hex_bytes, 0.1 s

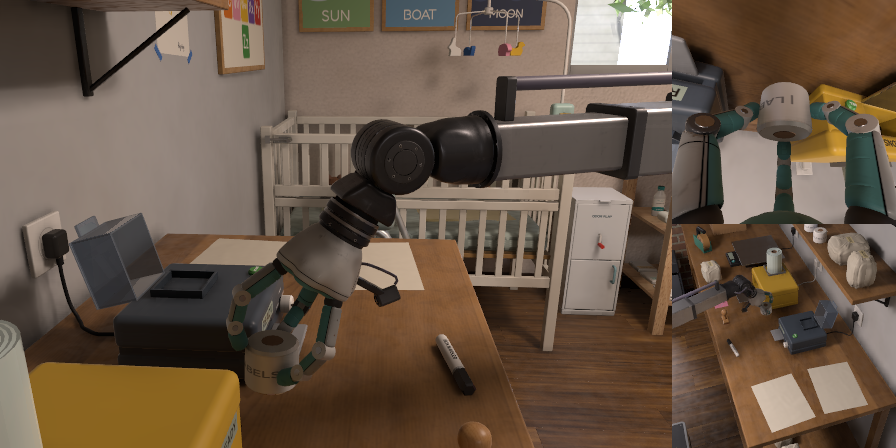R -76 304 523, -54 83 -15, -16 -28 -95, 55, tips 0 -37 146, 33 20 146, -27 15 145. Camera 408, 0 30 96, 100 1 0

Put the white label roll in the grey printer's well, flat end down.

7C2823798800800800B73800800800800800800800800800
